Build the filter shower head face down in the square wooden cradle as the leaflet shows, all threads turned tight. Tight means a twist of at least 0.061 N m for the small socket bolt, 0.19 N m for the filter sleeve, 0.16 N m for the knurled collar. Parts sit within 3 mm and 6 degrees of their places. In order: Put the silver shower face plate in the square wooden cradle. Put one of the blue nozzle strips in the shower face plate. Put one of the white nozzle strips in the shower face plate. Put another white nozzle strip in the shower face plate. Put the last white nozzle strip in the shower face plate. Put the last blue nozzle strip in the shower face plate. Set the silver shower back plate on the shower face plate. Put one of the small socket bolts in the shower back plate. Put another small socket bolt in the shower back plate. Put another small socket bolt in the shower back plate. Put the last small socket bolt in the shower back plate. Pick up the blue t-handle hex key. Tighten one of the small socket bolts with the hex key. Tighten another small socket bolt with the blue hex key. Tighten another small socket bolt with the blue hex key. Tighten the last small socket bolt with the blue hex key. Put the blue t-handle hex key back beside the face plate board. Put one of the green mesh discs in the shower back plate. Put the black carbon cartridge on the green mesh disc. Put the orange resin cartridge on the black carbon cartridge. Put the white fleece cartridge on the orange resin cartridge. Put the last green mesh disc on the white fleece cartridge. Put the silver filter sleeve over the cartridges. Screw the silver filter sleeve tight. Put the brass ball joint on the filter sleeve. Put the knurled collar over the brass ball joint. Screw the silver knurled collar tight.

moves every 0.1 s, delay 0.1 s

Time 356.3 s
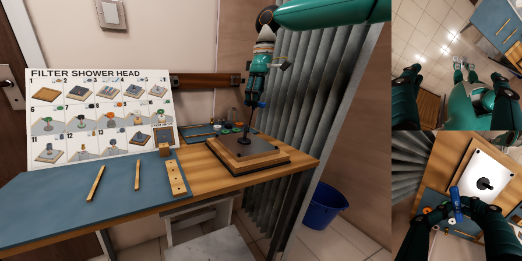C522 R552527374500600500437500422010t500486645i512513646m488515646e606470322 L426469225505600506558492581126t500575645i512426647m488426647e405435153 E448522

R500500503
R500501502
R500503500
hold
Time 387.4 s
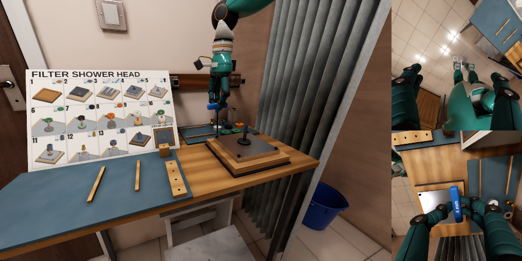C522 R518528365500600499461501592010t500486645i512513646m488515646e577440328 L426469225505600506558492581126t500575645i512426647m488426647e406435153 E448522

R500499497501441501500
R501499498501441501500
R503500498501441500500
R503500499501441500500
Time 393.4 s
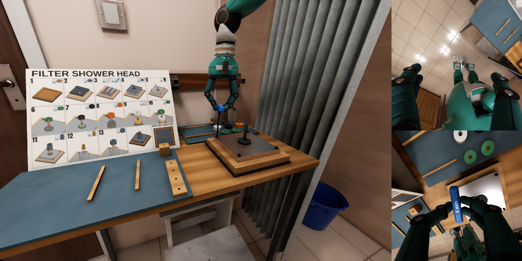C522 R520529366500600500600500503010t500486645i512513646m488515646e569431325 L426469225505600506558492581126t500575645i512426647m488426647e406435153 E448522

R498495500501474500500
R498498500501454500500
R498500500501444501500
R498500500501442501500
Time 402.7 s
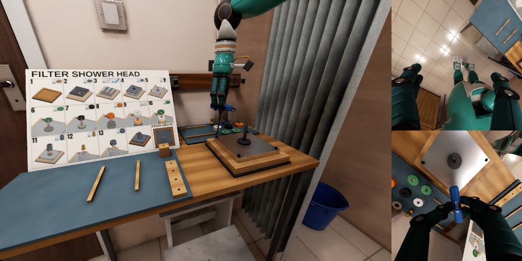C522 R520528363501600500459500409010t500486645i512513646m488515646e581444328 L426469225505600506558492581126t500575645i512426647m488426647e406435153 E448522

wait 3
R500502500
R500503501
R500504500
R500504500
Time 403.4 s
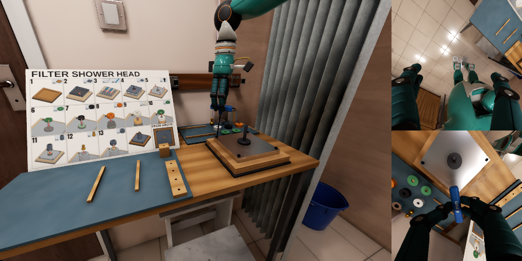C522 R520529364501600500458500409010t500486645i512513646m488515646e581444329 L426469225505600506558492581126t500575645i512426647m488426647e406435153 E448522

hold
hold
hold
hold
hold
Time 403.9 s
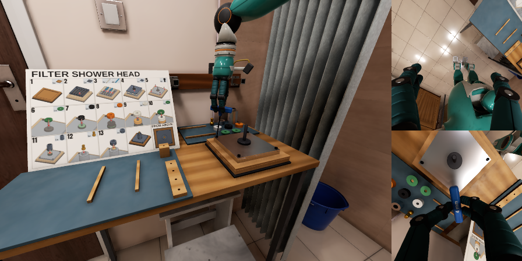C522 R520530364501600500458500409010t500486645i512513646m488515646e581444329 L426469225505600506558492581126t500575645i512426647m488426647e406435153 E448522

hold
hold
R499500500499523500500
R498500499499546500500
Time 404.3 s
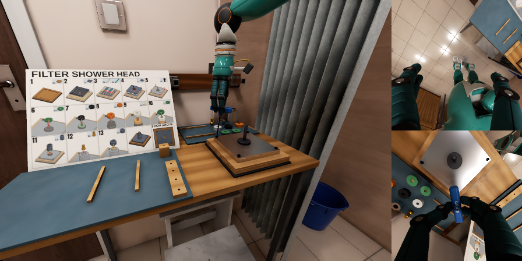C522 R520530364501600500458500409010t500486645i512513646m488515646e581444329 L426469225505600506558492581126t500575645i512426647m488426647e406435153 E448522

R497500499499554500500
R497500499499555500500
R498500500499556499500
R498500501498555499500
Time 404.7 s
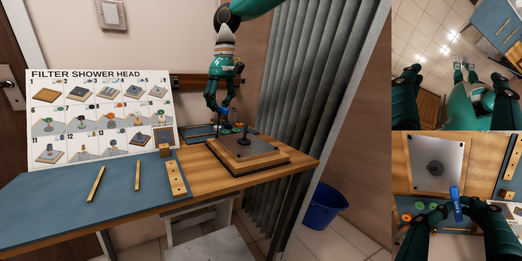C522 R519530363500600500408500460010t500486645i512513646m488515646e579443328 L426469225505600506558492581126t500575645i512426647m488426647e406435153 E448522

R498500502498555500500
R498500501499556500500e497498500
R498500501499556499500
R498500501499556499500
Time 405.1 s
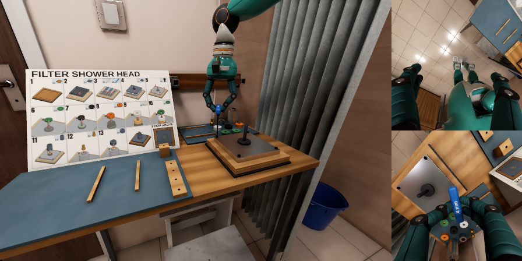C522 R519530364500600499408500540010t500486645i512512646m488515646e577441328 L426469225505600506558492581126t500575645i512426647m488426647e406435153 E448522

R499500502499556500500
R499500502499556500500i500489495
R500500502499557500500
R500501503499554500500
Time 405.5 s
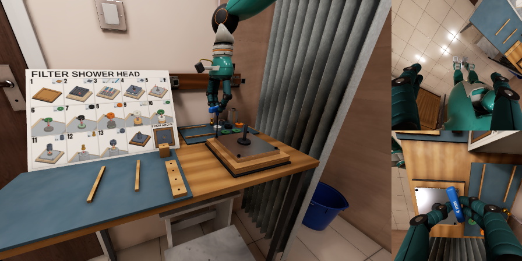C522 R518530365499600500466500594011t500486645i512511646m488517646e575438328 L426469225504600506558492581126t500575645i512426647m488426647e406435153 E448522

R499501502499535500500
hold
hold
hold
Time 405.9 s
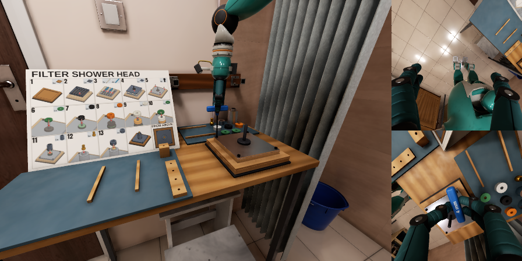C522 R518530365499600500515500599011t500486645i512511646m488517646e573436327 L426469225505600506558492581126t500575645i512426647m488426647e406435153 E448522

R500500500500490501500
R499500500501479501500
R499500499501474500500
R500500499501475500500
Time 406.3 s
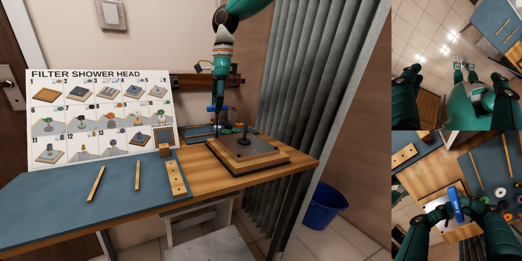C522 R518530365499600500500500600010t500486645i512511646m488516646e574437327 L426469225505600506558492581126t500575645i512426647m488426647e406435153 E448522

R500500499500484500500
R500500500
R500496500
R500492500
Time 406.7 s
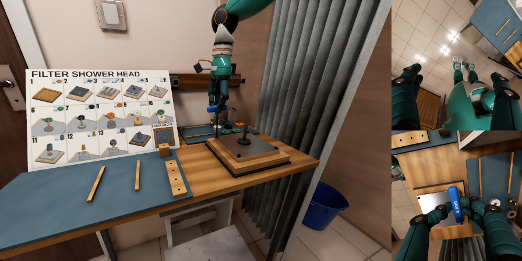C522 R518530365499600499476500597010t500486645i512512646m488515646e574438328 L426469225504600506558492581126t500575645i512426647m488426647e406435153 E448522

R500486500
R500481500
R500476500
R500474500
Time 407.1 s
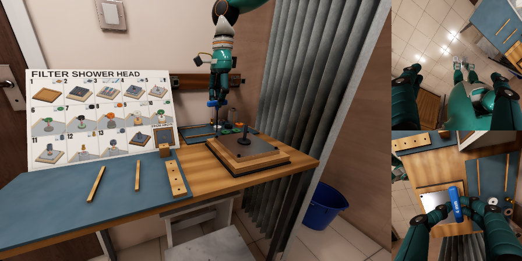C522 R518524365499600500477500597010t500486645i512512646m488515646e577438327 L426469225505600506558492581126t500575645i512426647m488426647e406435153 E448522

R500475500
R500478500
R501487500
hold
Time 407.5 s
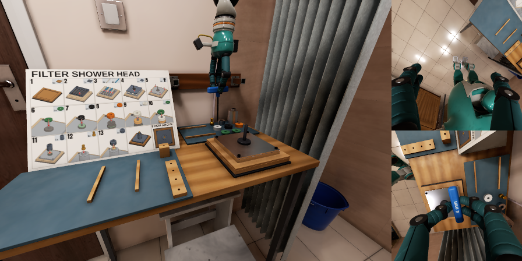C522 R518513365499600500477500597010t500486645i512512646m488515646e580438326 L426469225505600506558492581126t500575645i512426647m488426647e406435153 E448522

R500500500
R499500500500499500500
hold
hold
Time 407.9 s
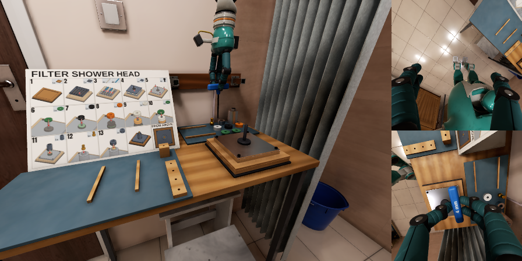C522 R518512365499600500476500597010t500486645i512512646m488515646e580438326 L426469225505600506558492581126t500575645i512426647m488426647e406435153 E448522

hold
R501500500
R503499501500501500500
R505497501500502500500
R508497502500502500500e509505499
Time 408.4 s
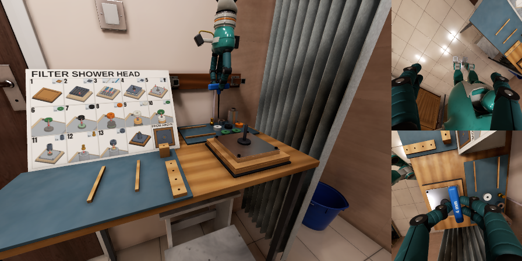C522 R519512365499600499477500597010t500486645i512512646m488515646e581438326 L426469225505600506558492581126t500575645i512426647m488426647e406435153 E448522

R509497502500502501500e512509500
R509497502500503501500
R509498501500503500500
R508501500499503500500
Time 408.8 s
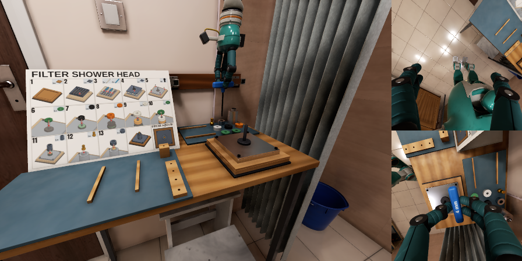C522 R523511366498600500481500598010t500486645i512512646m488515646e586443326 L426469225504600506558492581126t500575645i512426647m488426647e406435153 E448522

R505502499e511526506
R501503499499501501500i500489496m500479490e508529508
R496504498e502529510
R491504496499500500500e497528511
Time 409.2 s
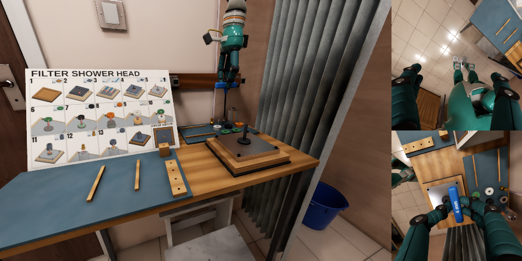C522 R524511366497600498484501599010t500486645i512512646m488515646e590453328 L426469225505600506558492581126t500575645i512426647m488426647e405435153 E448522

R488505494499499499500e492527512
R485504494499498499500e489526512
R482502495500497499500e486523511 Le498501501
R481500495501497499500e483521511
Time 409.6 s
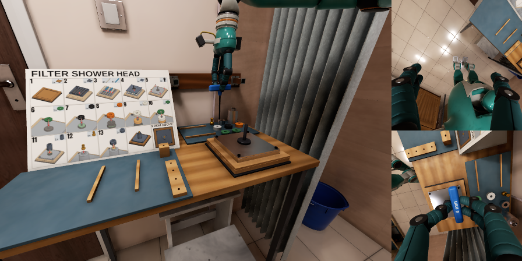C522 R519513363498600497482503598010t500486645i512512646m488515646e588464333 L426469225505600506558492581126t500575645i512426647m488426647e406435153 E448522

R481498494501497499500
R483500494501497499500
R485497495502497500500
R489497496
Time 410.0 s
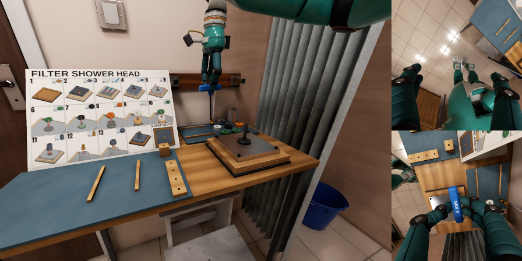C522 R511513361499600499478501597010t500486645i512512646m488515646e580472337 L426469225504600506558492581126t500575645i512426647m488426647e405435153 E448522

R492498498501499500500
hold
hold
R500500500
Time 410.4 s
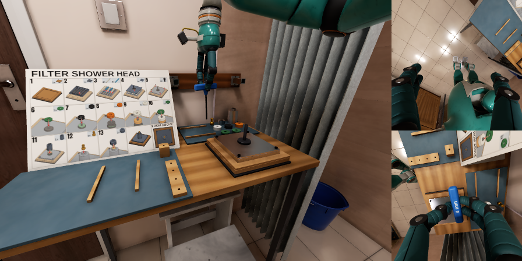C522 R508512360499600500476500597010t500486645i512512646m488515646e577473339 L426469225504600506558492581126t500575645i512426647m488426647e405435153 E448522

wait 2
R495503497500480501500e499494500
R490506494500460501500e497497501
R485508492500452502500
R481510491499452502500
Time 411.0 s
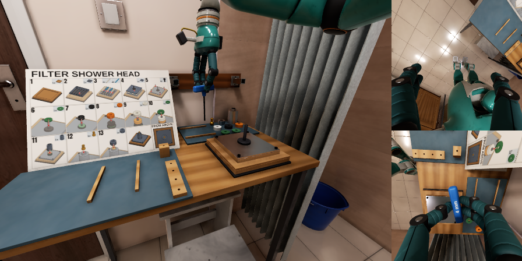C522 R506514359499600499450500587010t500486645i512512646m488515646e576472339 L426469225504600506558492581126t500575645i512426647m488426647e405435153 E448522

R477512491499452502500e481509506
R473514490499452502500e477508506 Le502497498
R472514490499452501500
R472513491500452501500e471510505
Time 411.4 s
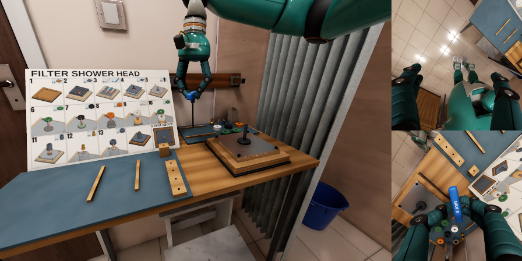C522 R497519355498600495405500532010t500486645i512512646m488515646e568477341 L426469225505600506558492581126t500575645i512426647m488426647e405435153 E448522

R474514492499452501500e473505504
R476511493499452501500e473505503
R480509494499452500500e476501502
R485506496499455500500e481496501
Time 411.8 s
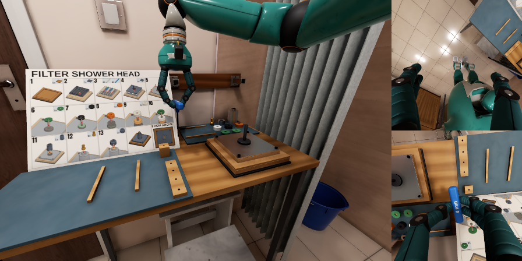C522 R486525352502600493407499463010t500486645i512512646m488515646e556481343 L426469225505600506558492581126t500575645i512426647m488426647e406435153 E448522

R492503498500471500500e489497501
Re497499500
R500501499
R500499500500500501500
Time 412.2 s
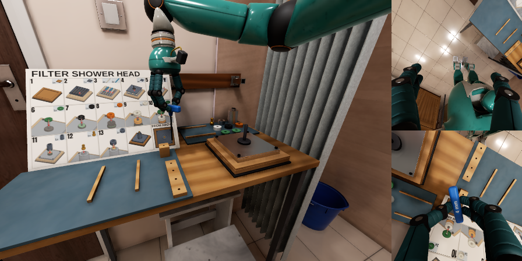C522 R482527351506600493432499427010t500486645i512512646m488515646e550480343 L426469225505600506558492581126t500575645i512426647m488426647e406435153 E448522

hold
hold
R496500498500482500500
R491502496500463500500
